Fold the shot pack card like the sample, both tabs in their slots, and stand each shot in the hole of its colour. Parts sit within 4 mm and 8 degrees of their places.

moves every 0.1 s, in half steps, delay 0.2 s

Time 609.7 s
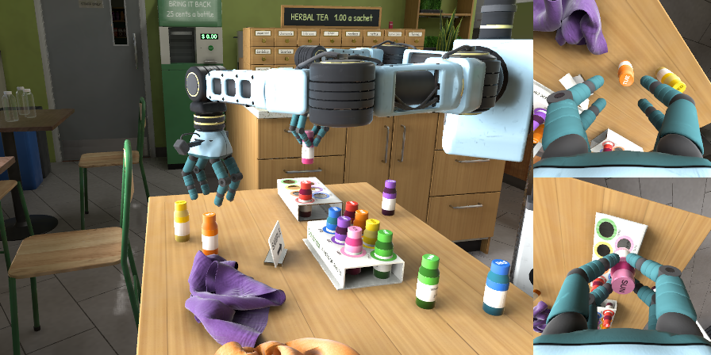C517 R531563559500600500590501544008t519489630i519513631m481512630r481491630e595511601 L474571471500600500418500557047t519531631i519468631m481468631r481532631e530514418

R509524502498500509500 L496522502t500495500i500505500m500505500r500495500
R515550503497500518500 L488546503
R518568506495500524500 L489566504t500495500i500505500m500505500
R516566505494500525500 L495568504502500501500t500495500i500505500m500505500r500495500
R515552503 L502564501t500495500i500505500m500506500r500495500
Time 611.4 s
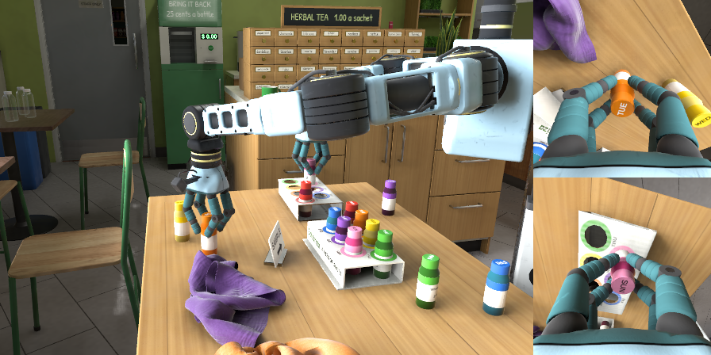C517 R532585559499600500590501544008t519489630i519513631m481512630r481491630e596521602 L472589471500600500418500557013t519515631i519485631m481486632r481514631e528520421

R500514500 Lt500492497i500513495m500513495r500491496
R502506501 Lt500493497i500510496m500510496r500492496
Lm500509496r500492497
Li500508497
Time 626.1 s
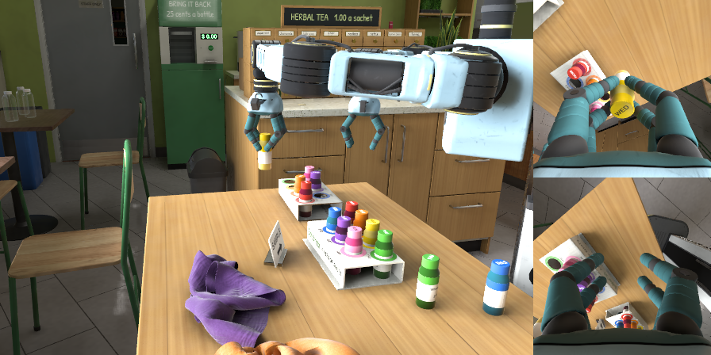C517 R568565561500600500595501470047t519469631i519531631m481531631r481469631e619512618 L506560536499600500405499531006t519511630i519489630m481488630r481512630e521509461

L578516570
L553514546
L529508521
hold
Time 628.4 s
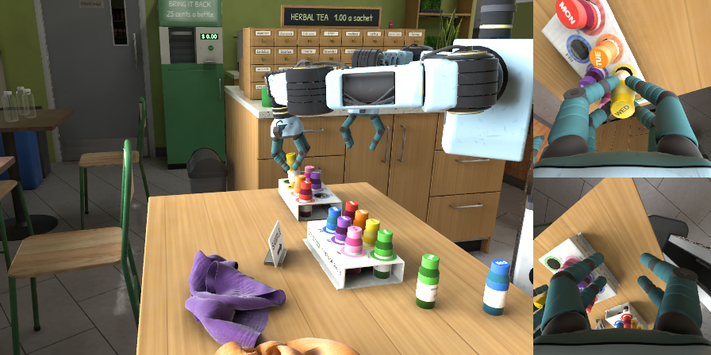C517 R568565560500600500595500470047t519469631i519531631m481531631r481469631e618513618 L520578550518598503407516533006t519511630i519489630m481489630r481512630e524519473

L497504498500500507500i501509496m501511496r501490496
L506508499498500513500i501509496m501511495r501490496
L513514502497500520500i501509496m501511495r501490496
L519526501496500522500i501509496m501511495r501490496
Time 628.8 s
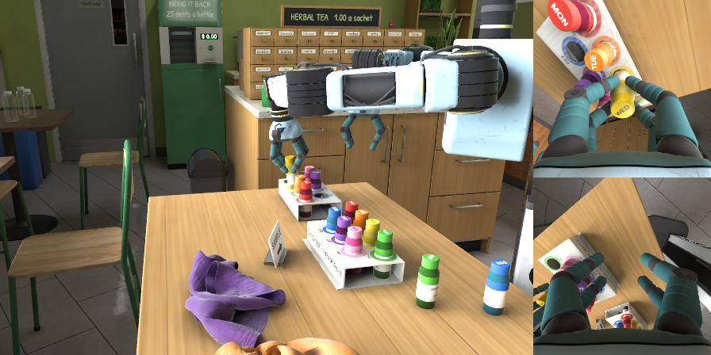C517 R568565560500600500595500470047t519469631i519531631m481531631r481469631e618513618 L519579550516599503407514533006t519511630i519489630m481489630r481512630e524520473

L519534501496500522500i501509496m501510495r501490495
L514536501497500515500i501509496m501510495r501490495
L510532500i501509496m501510495r501490495
L506524499i501509496m501510495r501491496
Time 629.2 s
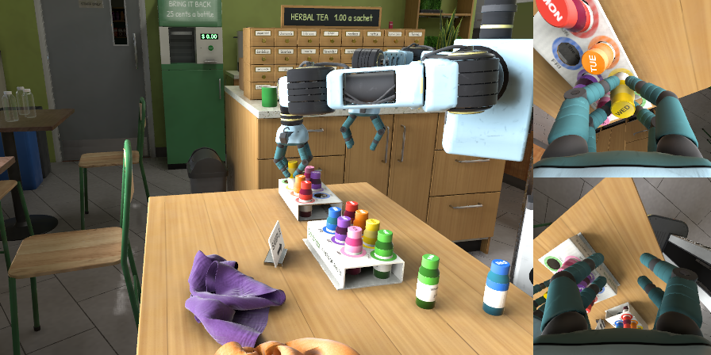C517 R568565560500600500595500470047t519469631i519531631m481531631r481469631e618513618 L521583550504600501405503532006t519511630i519489630m481489630r481511630e524520474

L501516498i501509496m501510495r501491496
Li501509496m501510496r501490496
L501502498i501509496m501510496r501490496
Li501509496m501510496r501490496
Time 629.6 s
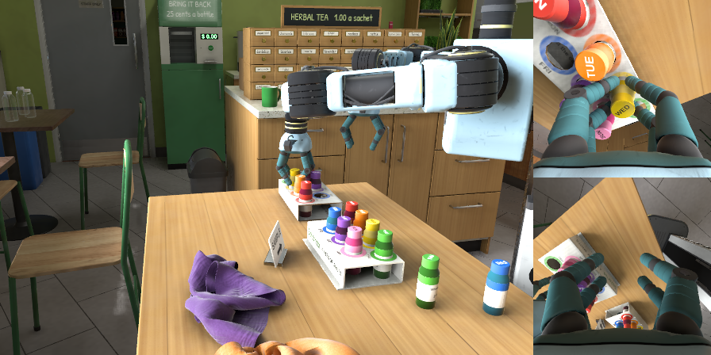C517 R568565560500600500595500470047t519469631i519531631m481531631r481469631e618513618 L522589551501600500405500532006t519511630i519489630m481489630r481512630e525522475

Li501509496m501510496r501491496
Li501509496m501510496r501491496
R501500496 Lt500495498i501507497m501508497r501493497
R501500476 Lt500498499i500502499m500503499r500498499
R500502450 L501496498t500501500i500499500m500499500r500501500
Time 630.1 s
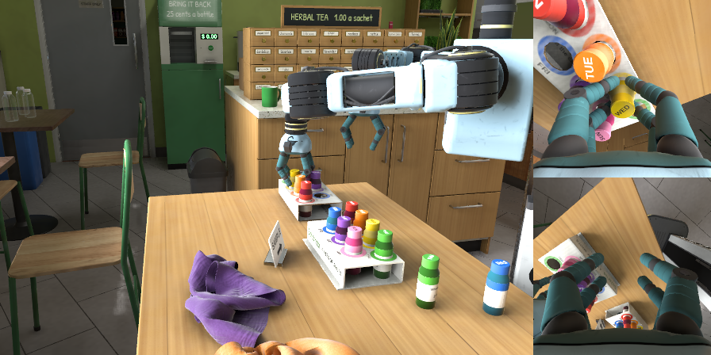C517 R568565560500600500595500470047t519469631i519531631m481531631r481469631e618513618 L522589551500600500405500532006t519511630i519489630m481488630r481512630e525522475

R496502418 L501474498t500503500i500497500m500497500r500503500
R495504392 L501446498t500505500i500495500m500495500r500505500
R495504375 L501410498t500519500i500482500m500481500r500518500
R497506369 L502390497t500522500i500479500m500478500r500521500
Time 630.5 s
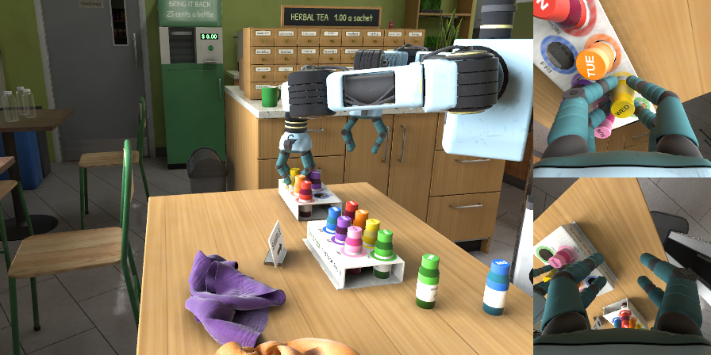C517 R567566548500600500595500469047t519469631i519531631m481531631r481469631e608513612 L522585551500600500405500533012t519514630i519486630m481485630r481515630e524520474

R497506369 L502396497499500502500t500514500i500486500m500486500r500514500
R497504376 L504418498t500503500i500495500m500496500r500505500
R498504399 L503452500
R499502424
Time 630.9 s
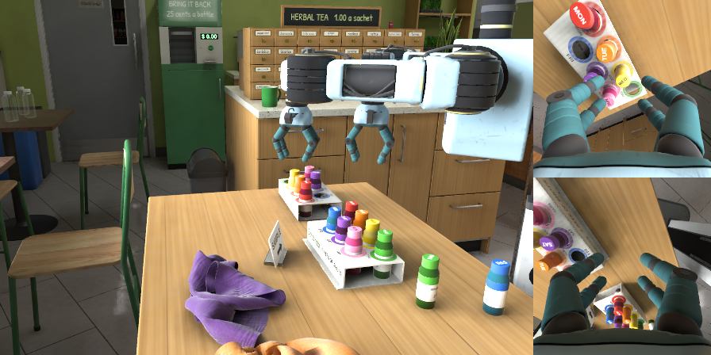C517 R566567525500600501595500470047t519469631i519531631m481531631r481469631e591513596 L522567550500600500405500533048t519533630i519468630m481468630r481532630e524512474

R499502457 Li500500501
R501500481
hold
hold
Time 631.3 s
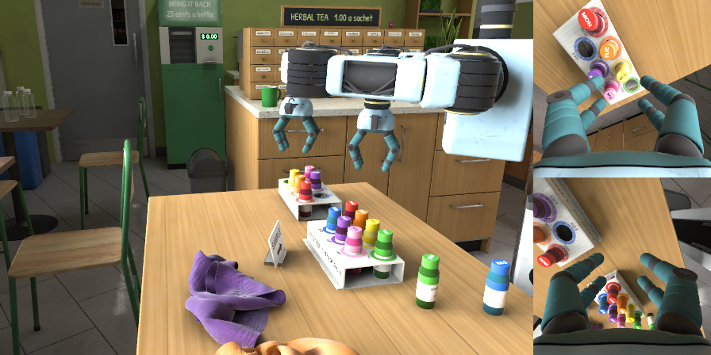C517 R566567515500600501595500470047t519469631i519531631m481531631r481469631e586513588 L522565550500600500405500532046t519531631i519469631m481469631r481531630e524511474

hold
hold
hold
B499501503
B496504511
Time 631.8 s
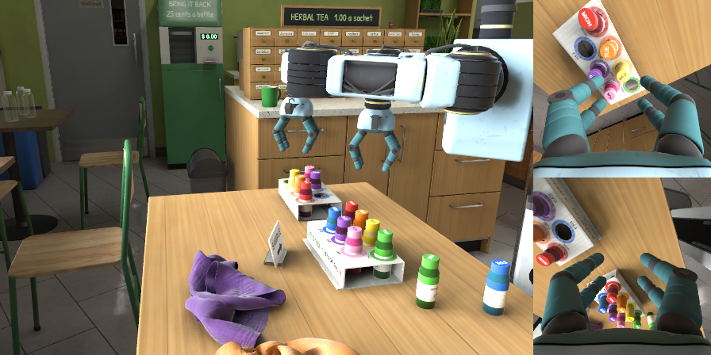C517 R566567515500600500595500470047t519469631i519531631m481531631r481469631e586513588 L522565550500600500405500532046t519531631i519468631m481469631r481531630e524511474

B492509523
B487514535
B482518546
B479521556
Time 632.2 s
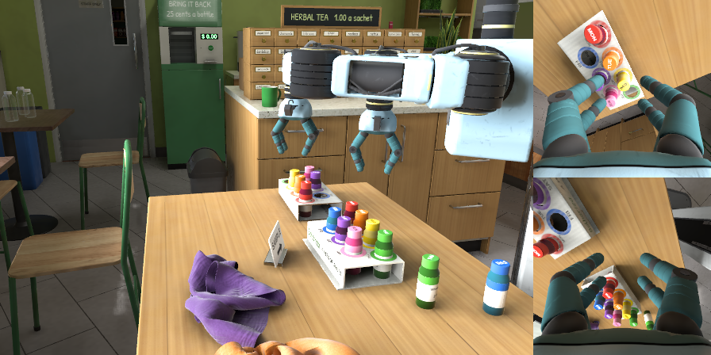C517 R566567507500600500597500476047t519469631i519531631m481531631r481469631e581513580 L520565540500600499404500526046t519531631i519469631m481469631r481531630e527511462

B476524564
B473526570
B471527575
B471528577
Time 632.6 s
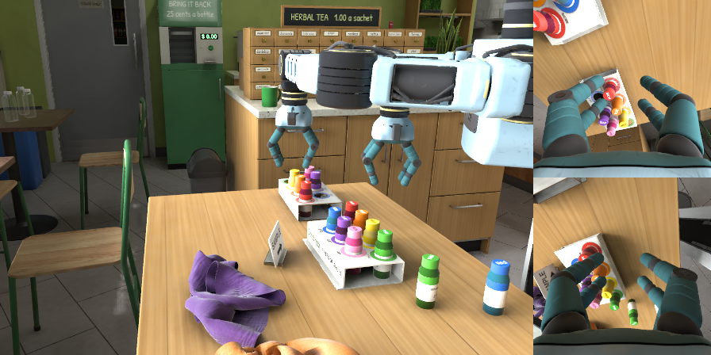C517 R569567483500600500600500491047t519469631i519531631m481531631r481469631e573513563 L518565509500600500401500511046t519531631i519469631m481469631r481531630e535511439

B471528577
R502500501 B471527575
B473526571
B475524565
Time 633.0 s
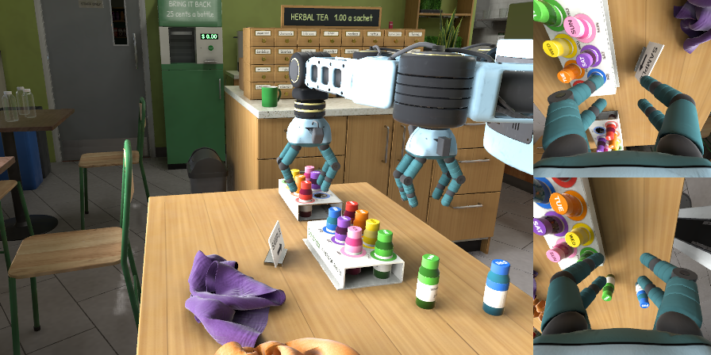C517 R579567452500600500599500515047t519469631i519531631m481531631r481469631e565513531 L524565465500600500401500488046t519531631i519469631m481469631r481531630e556511401

B478521558
B482518549
B486514538
B490510526
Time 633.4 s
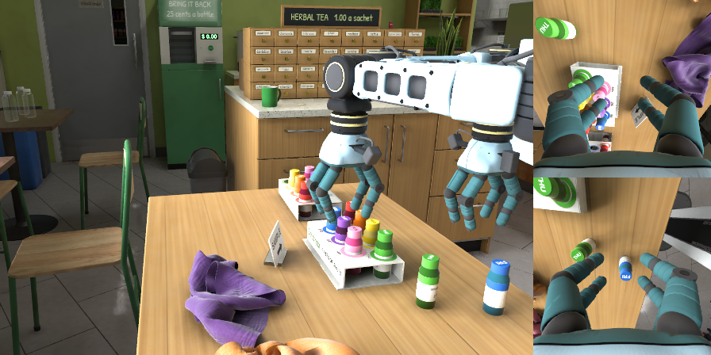C517 R593567429500600500594500533047t519469631i519531631m481531631r481469631e565513503 L536565431500600500405500469046t519531631i519469631m481469631r481531630e581511374

B495505514
hold
hold
hold
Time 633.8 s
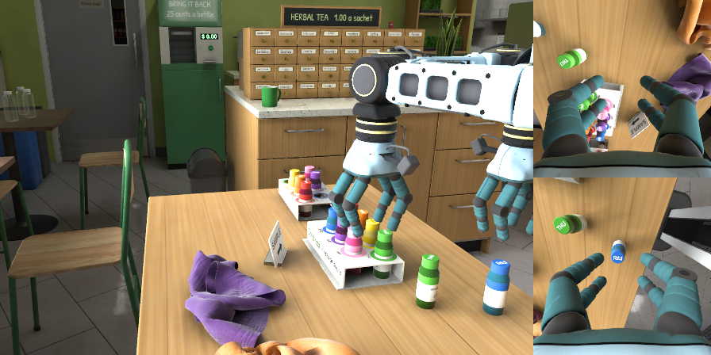C517 R599567422499600500592500539047t519469631i519531631m481531631r481469631e566513491 L542565420500600500407500463046t519531631i519469631m481469631r481531630e594511364

hold
hold
hold
hold
